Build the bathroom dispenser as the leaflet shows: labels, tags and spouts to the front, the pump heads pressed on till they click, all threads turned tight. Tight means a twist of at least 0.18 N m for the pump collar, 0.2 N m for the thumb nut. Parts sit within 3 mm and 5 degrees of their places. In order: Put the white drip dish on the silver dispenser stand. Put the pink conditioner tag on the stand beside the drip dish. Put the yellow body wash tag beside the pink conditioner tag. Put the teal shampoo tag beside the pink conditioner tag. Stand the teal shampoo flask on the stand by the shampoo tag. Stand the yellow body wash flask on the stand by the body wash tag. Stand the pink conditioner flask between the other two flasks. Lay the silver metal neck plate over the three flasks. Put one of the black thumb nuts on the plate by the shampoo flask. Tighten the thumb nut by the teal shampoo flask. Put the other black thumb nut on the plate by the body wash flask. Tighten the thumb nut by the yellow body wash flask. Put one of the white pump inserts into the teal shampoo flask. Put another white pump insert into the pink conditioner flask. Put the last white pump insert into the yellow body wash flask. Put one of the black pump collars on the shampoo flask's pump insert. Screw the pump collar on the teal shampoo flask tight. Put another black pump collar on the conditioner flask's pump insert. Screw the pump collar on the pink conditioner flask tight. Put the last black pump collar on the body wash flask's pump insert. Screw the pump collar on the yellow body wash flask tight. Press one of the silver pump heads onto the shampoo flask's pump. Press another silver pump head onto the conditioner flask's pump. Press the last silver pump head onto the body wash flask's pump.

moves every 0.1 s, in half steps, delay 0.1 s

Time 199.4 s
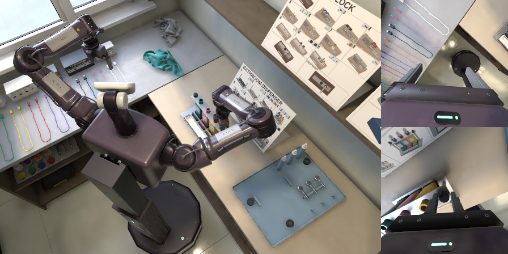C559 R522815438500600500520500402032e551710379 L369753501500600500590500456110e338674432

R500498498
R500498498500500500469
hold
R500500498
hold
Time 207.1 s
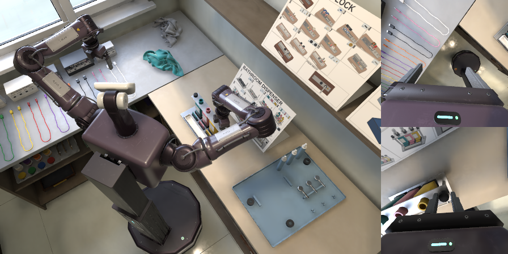C559 R522815438500600500522500402031e551709379 L369753501500600500590500456110e338674432

hold
hold
hold
hold
R501500496500544500500
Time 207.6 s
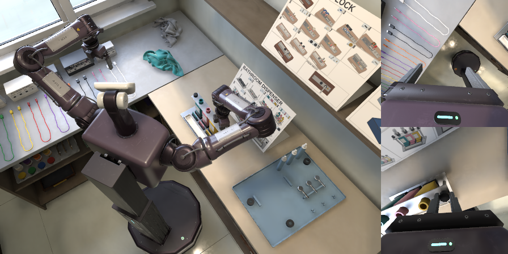C559 R522815438500600500522500402025e551709379 L369753501500600500590500456110e338674432

R501500496500586500500
R501500496500598500500
R501500496500600500500
R501500496500600500500
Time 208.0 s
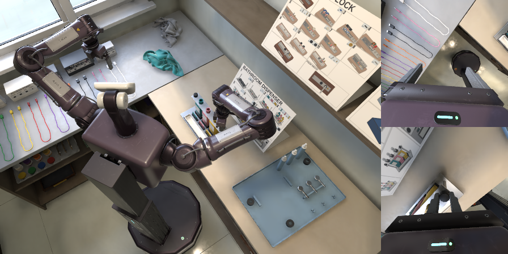C559 R522815438500600500461500408025e552714378 L369753501500600500590500456110e338674432

R501500496500600500500
R501500496500600500500
R501500496500600500500e502508500
R501498494500600500500
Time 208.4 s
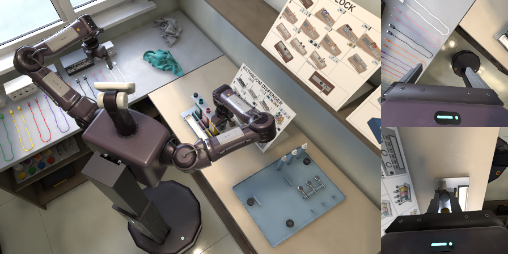C559 R522815438500600500408500461025e553717377 L369753501500600500590500456110e338674432

R499498494500600500500
R499498494500600500500
R499498494500598500500
R499498496500598500500e502508500
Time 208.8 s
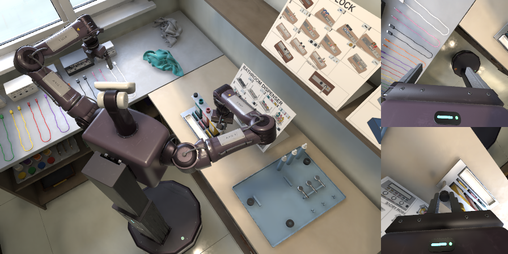C559 R523815438500600500407500536025e554720376 L369753501500600500590500456110e338674432

R499498496500600500500e499498504
R499498496500600500500e496494507
R499498496500600500500
R499498496500600500500e500506502
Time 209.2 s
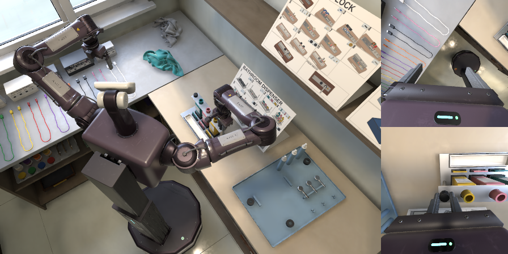C559 R523815438500600500458500591025e554720376 L369753501500600500590500456110e338674432

R499498496500600500500e496492507
R499498496500600500500
R499498496500600500500e499504504
R499498496500600500500e496500507
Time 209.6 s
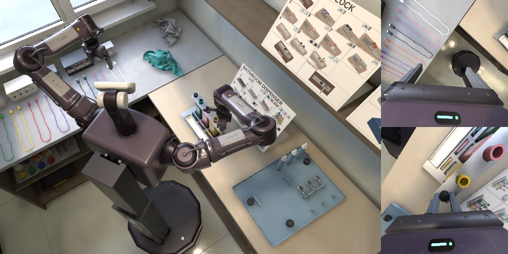C559 R523815438500600500534500594025e554720376 L369753501500600500590500456110e338674432

R499498496500600500500e496492507
R499498496500600500500
R498498498500602502500e499508504
R499498496500604502500e500504502
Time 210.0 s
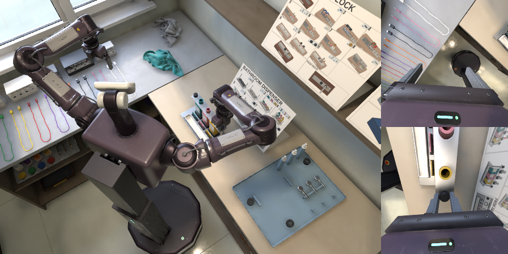C559 R523815438500600500589500545026e554720376 L369753501500600500590500456110e338674432

R499498496500596500500e496494507
R498498498500560500500
hold
hold
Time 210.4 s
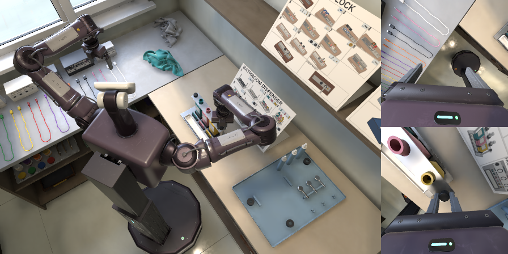C559 R522815438500600500600500493025e554719376 L369753501500600500590500456110e338674432

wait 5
R500498500500502500510
R500498500500502500506
hold
hold
hold
hold
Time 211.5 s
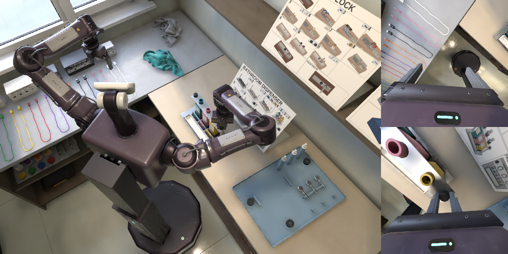C559 R522815438500600499600500492025e553720377 L369753501500600500590500456110e338674432

hold
hold
hold
hold
hold
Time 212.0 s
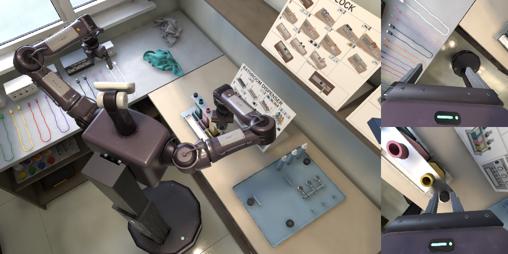C559 R522815438500600500600500491031e553720377 L369753501500600500590500456110e338674432

hold
R501500496
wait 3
R501484496
R506468493502500500495
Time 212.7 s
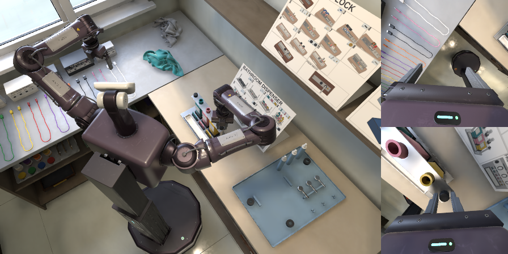C559 R523814438500600500600500491031e554719376 L369753501500600500590500456110e338674432

R531458480508502500500
R560456462515502497500e518488412
R584464447519502496500
R598474440521502497500
